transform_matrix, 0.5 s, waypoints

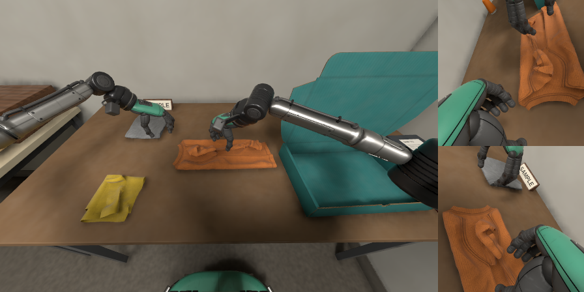R 530 -9 94, 0 1 -100, 77 64 1, 51, tips 15 14 124, 21 80 125, 4 80 125, -13 80 121, -28 82 109. L 592 221 91, 0 0 -100, -45 89 0, 50, tips 15 -14 124, 21 -79 125, 4 -80 125, -13 -80 122, -28 -82 110. Base. Head 0 35. Camera 164 0 451, 70 0 -71, 0 -100 0
right matrix: -0.637 0.771 -0.001 0.530 0.771 0.637 0.009 -0.009 0.008 0.005 -1.000 0.094; gripper: 0.051; thumb: 0.015 0.014 0.124; index: 0.021 0.080 0.125; middle: 0.004 0.080 0.125; ring: -0.013 0.080 0.121; little: -0.028 0.082 0.109
left matrix: -0.893 -0.450 0.001 0.592 -0.450 0.893 0.002 0.221 -0.002 0.001 -1.000 0.091; gripper: 0.050; thumb: 0.015 -0.014 0.124; index: 0.021 -0.079 0.125; middle: 0.004 -0.080 0.125; ring: -0.013 -0.080 0.122; little: -0.028 -0.082 0.110
base: 0.000 0.000 0.000
head: -0.002 0.618

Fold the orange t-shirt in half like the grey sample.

right matrix: -0.957 0.289 0.000 0.501 0.289 0.957 0.002 0.086 0.000 0.002 -1.000 0.084; gripper: 0.057; thumb: 0.015 0.010 0.124; index: 0.021 0.083 0.125; middle: 0.004 0.083 0.125; ring: -0.013 0.084 0.121; little: -0.028 0.085 0.109
left matrix: -0.989 -0.150 0.005 0.603 -0.150 0.989 -0.007 0.177 -0.004 -0.007 -1.000 0.068; gripper: 0.053; thumb: 0.015 -0.013 0.124; index: 0.021 -0.081 0.125; middle: 0.004 -0.081 0.125; ring: -0.013 -0.081 0.122; little: -0.028 -0.084 0.110
